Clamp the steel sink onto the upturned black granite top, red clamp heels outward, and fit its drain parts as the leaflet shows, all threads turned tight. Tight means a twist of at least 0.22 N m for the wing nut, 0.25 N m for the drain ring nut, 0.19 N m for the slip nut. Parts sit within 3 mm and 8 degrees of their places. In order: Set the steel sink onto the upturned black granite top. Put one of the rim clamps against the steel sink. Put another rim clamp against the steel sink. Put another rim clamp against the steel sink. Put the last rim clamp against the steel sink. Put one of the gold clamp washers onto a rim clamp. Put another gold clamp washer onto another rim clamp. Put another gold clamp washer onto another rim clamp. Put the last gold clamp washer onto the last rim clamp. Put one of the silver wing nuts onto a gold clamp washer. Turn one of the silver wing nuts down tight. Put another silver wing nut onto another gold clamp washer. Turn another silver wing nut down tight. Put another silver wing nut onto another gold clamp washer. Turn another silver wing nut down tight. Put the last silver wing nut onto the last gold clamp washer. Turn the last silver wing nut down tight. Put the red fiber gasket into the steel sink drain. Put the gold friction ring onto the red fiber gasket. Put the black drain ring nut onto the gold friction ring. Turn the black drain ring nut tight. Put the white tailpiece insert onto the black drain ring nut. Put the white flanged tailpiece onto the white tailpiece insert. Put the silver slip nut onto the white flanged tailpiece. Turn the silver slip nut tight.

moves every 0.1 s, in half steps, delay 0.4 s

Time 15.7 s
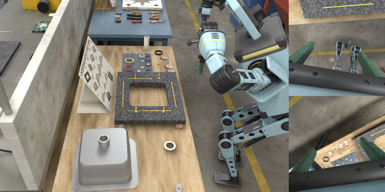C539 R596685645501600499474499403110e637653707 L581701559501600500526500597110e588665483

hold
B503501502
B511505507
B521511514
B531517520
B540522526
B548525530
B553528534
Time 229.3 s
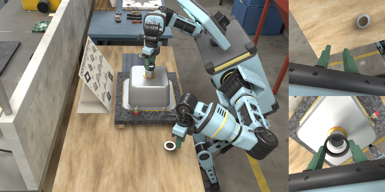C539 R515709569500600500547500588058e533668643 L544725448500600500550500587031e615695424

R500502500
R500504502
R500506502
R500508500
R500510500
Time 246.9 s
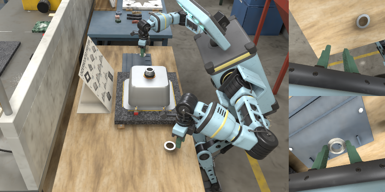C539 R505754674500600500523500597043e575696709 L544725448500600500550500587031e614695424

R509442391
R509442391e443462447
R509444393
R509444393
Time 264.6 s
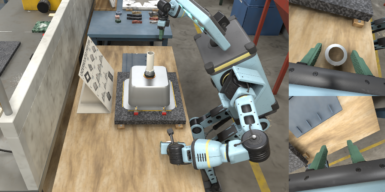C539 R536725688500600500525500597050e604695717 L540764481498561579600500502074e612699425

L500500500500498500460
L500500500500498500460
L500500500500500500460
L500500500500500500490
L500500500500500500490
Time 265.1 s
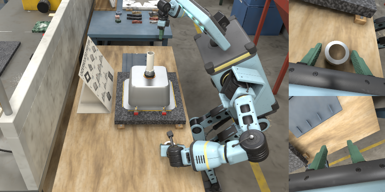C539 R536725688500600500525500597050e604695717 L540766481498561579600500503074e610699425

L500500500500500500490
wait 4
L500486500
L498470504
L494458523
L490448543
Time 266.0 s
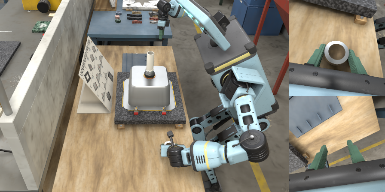C539 R536725688500600500525500597050e604695717 L540766481497561579600500503057e610699425

L484428566
L479412580
L477406586
L477406588
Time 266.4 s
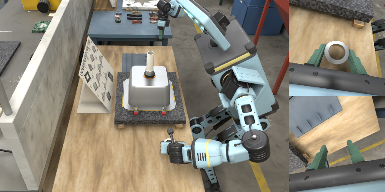C539 R536725688500600500525500597050e604695717 L539761483497561579600500503057e612699425

L477406586
L477406586
L477406586
L477406588500500500500
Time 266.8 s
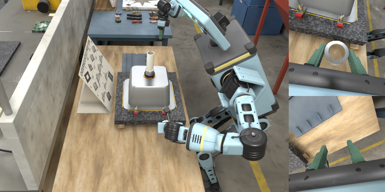C539 R536725688500600500525500597050e604695717 L535743499497561579600500503057e607696425

L477406586
L475406586
L477406586
L477406586e424456555
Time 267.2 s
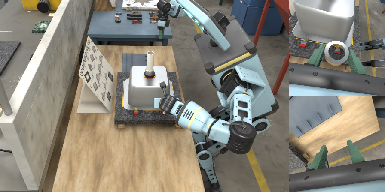C539 R536725688500600500525500597050e604695717 L531725516498561579600500503057e593689428

L477406588500500502500e427462558
L476414590e428460568
L472432599e432456576
L473454603e439460580
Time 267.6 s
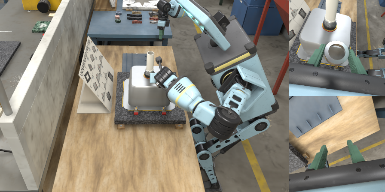C539 R536725688500600500525500597050e604695717 L525702538498562579600500503057e577678436

L477478588e454470568
L482494566e468482551
L489510533e484494525
L497520508
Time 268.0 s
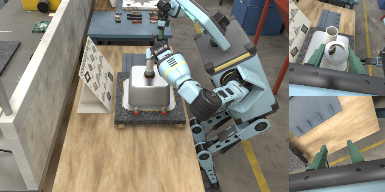C539 R536725688500600500525500597050e604695717 L520683558498562579600500502057e561669451

R500500500 L502516498
hold
hold
L500500500
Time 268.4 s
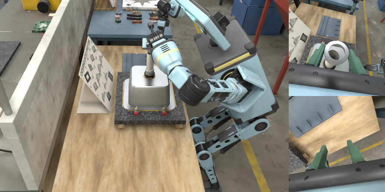C539 R536725688500600500525500597050e604695717 L516681573498562579600500503057e553664463

hold
L496502500
L494506501
L494508501
L494506501
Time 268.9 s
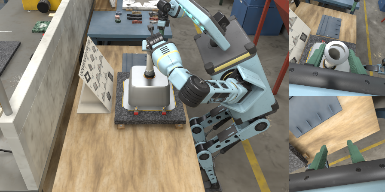C539 R536725688500600500525500597050e604695717 L516684573498561579600500503057e553665462

L496508500
L500510500
L500510500
L500508498
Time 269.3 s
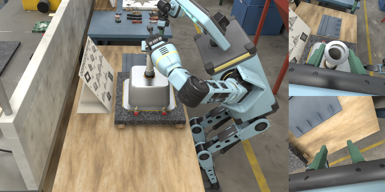C539 R536725688500600500525500597050e604695717 L515684573498561579600500503057e553666462

L500510500
L500510500
L500510500
L500508500
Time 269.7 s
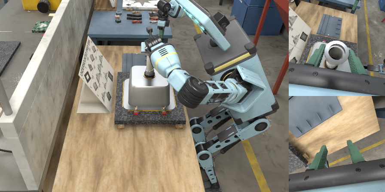C539 R536725688500600500525500597050e604695717 L515686573498561579600500503057e552667462

L500508500
L500510500
L500510500
L500510500
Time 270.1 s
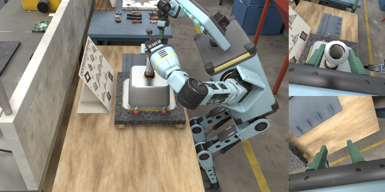C539 R536725688500600500525500597050e604695717 L515689573498561579600500503057e552668462

hold
hold
hold
L500518500
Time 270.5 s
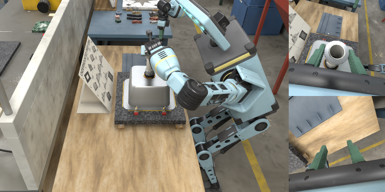C539 R536725688500600500525500597050e604695717 L515691573498561579600500503057e552669462

L500540500e501510492
L500556498
L500562498
L500558500
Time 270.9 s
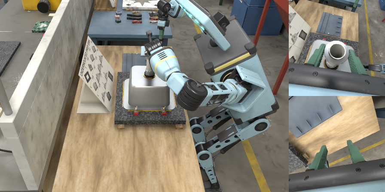C539 R536725688500600500525500597050e604695717 L515692573498561579600500503057e552670462

L500548500
L500530500
L500518500
L500512500
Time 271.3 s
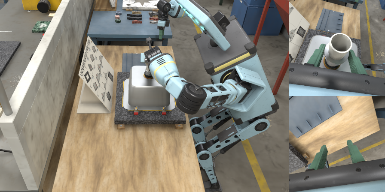C539 R536725688500600500525500597050e604695717 L515703573498561579600500503057e551674460

L500512500e500496502
L500510500e500496502
L500508500
hold
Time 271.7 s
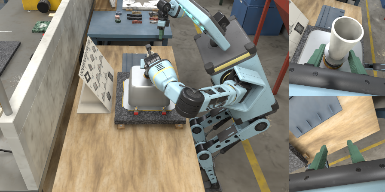C539 R536725688500600500525500597050e604695717 L515710573498561579600500503057e550678460

hold
L500500500
hold
hold
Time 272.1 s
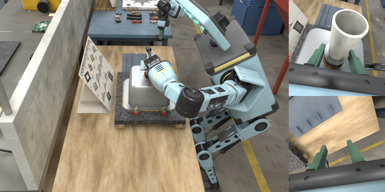C539 R536725688500600500525500597050e604695717 L515712573498561579600500503057e550678460

hold
L500500500500500500510
L500500500500500500508
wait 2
L500502500504500500500
L500510498518500500500
L499516494530500501495
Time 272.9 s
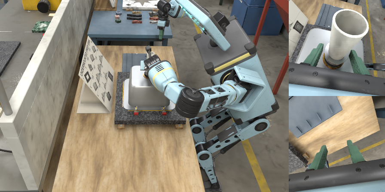C539 R536725688500600500525500597050e604695717 L515712573498561579600500503065e550678460

L501516492534500501500
L503512494528500502500
L505506494516500501500
L509500509
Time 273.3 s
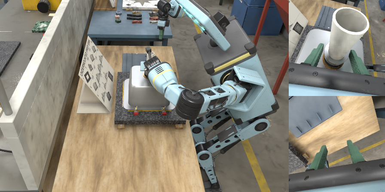C539 R536725688500600500525500597050e604695717 L515712573498559581600500503065e551681458

L506500546e476482528
L502500566e462474549
L494500545e473488536
L490500501e495510506
